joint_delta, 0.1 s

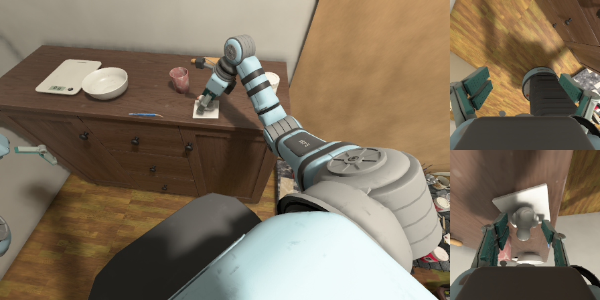R joints 40 28 88 42 -102 153, 528 -307 41, 42 25 -87, -54 84 -2, 64. L joints 70 0 45 0 -115 0, 552 212 64, 0 0 -100, 0 -100 0, 120. Torso joints 226. Camera 77 -44 496, 45 -35 -82, -61 -79 0

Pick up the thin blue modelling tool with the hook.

R500500501500500500505 L500500501500500500500
